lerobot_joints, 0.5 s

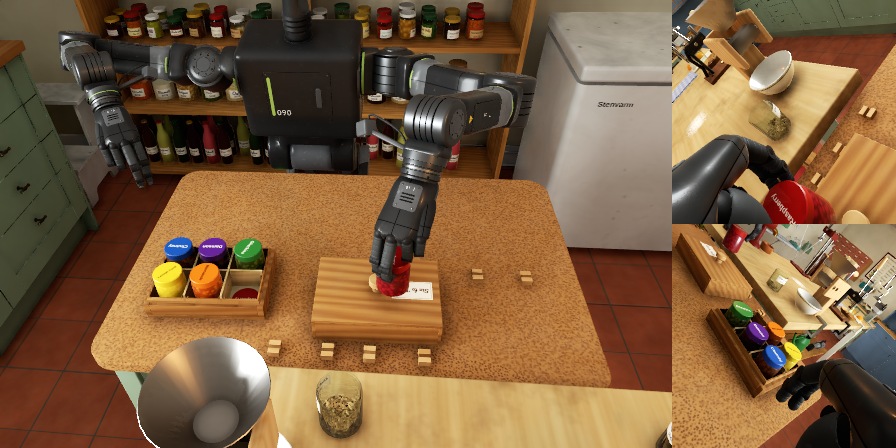R joints 45 97 -17 131 102 -52 7, 401 -282 993, 17 12 -98, 81 55 21, 63, tips 15 8 125, 24 85 126, 7 86 126, -10 40 66, -22 39 60. L joints 112 44 -83 78 87 -72 14, 636 234 1017, 0 1 -100, -93 36 0, 45, tips 15 -15 125, 24 -75 126, 6 -76 125, -10 -43 56, -22 -42 51. Torso joints 189. Base. Camera 1209 225 1590, -75 -10 -66, -11 99 -3
{"right_j1.pos": 45.4, "right_j2.pos": 96.9, "right_j3.pos": -17.1, "right_j4.pos": 131.2, "right_j5.pos": 102.0, "right_j6.pos": -52.0, "right_j7.pos": 7.2, "right_grip.pos": 65, "right_thumb_x.pos": 15.2, "right_thumb_y.pos": 7.8, "right_thumb_z.pos": 124.6, "right_index_x.pos": 24.2, "right_index_y.pos": 85.0, "right_index_z.pos": 125.5, "right_middle_x.pos": 6.7, "right_middle_y.pos": 85.8, "right_middle_z.pos": 125.8, "right_ring_x.pos": -9.9, "right_ring_y.pos": 39.9, "right_ring_z.pos": 65.6, "right_little_x.pos": -21.6, "right_little_y.pos": 38.9, "right_little_z.pos": 59.6, "left_j1.pos": 112.2, "left_j2.pos": 43.8, "left_j3.pos": -83.5, "left_j4.pos": 77.7, "left_j5.pos": 87.2, "left_j6.pos": -71.7, "left_j7.pos": 14.2, "left_grip.pos": 47, "left_thumb_x.pos": 15.3, "left_thumb_y.pos": -14.8, "left_thumb_z.pos": 124.5, "left_index_x.pos": 23.5, "left_index_y.pos": -75.0, "left_index_z.pos": 125.6, "left_middle_x.pos": 6.1, "left_middle_y.pos": -75.6, "left_middle_z.pos": 125.2, "left_ring_x.pos": -10.0, "left_ring_y.pos": -43.2, "left_ring_z.pos": 55.9, "left_little_x.pos": -21.7, "left_little_y.pos": -41.7, "left_little_z.pos": 51.2, "t1.pos": 189.3, "forward.pos": 0.0, "left.pos": 0.0, "turn_left.pos": 0.0}

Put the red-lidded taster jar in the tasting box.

{"right_j1.pos": 45.5, "right_j2.pos": 96.9, "right_j3.pos": -17.2, "right_j4.pos": 131.2, "right_j5.pos": 102.1, "right_j6.pos": -51.9, "right_j7.pos": 7.2, "right_grip.pos": 65, "right_thumb_x.pos": 15.2, "right_thumb_y.pos": 7.9, "right_thumb_z.pos": 124.7, "right_index_x.pos": 24.2, "right_index_y.pos": 85.2, "right_index_z.pos": 125.5, "right_middle_x.pos": 6.6, "right_middle_y.pos": 86.2, "right_middle_z.pos": 125.8, "right_ring_x.pos": -9.9, "right_ring_y.pos": 40.0, "right_ring_z.pos": 65.2, "right_little_x.pos": -20.6, "right_little_y.pos": 39.1, "right_little_z.pos": 59.8, "left_j1.pos": 111.3, "left_j2.pos": 36.0, "left_j3.pos": -81.9, "left_j4.pos": 79.6, "left_j5.pos": 86.1, "left_j6.pos": -71.6, "left_j7.pos": 18.1, "left_grip.pos": 32, "left_thumb_x.pos": 18.2, "left_thumb_y.pos": -47.7, "left_thumb_z.pos": 116.4, "left_index_x.pos": 21.7, "left_index_y.pos": -58.6, "left_index_z.pos": 122.2, "left_middle_x.pos": 5.8, "left_middle_y.pos": -59.1, "left_middle_z.pos": 120.2, "left_ring_x.pos": -10.1, "left_ring_y.pos": -43.5, "left_ring_z.pos": 55.6, "left_little_x.pos": -21.1, "left_little_y.pos": -40.8, "left_little_z.pos": 52.0, "t1.pos": 189.4, "forward.pos": 0.0, "left.pos": 0.0, "turn_left.pos": 0.0}
